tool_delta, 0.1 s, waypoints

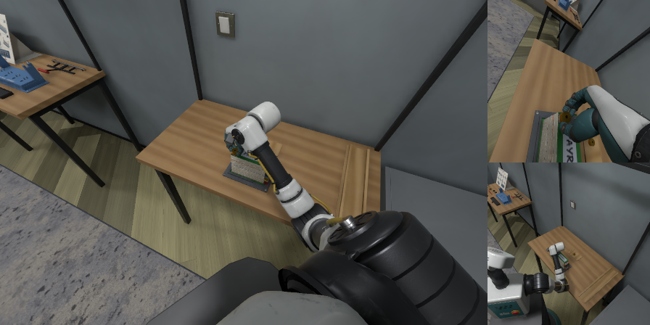R -24 522 488, 0 100 -1, -66 0 75, 18, tips 15 30 124, 24 63 125, 6 62 125, -9 40 58, -21 41 52. Base. Head -34 49. Camera 660, 1 77 64, 100 -1 0

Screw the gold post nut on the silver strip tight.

R501500499500499574486t501510497i499496499m500495498r500500500l500500499 B500500500 E500500
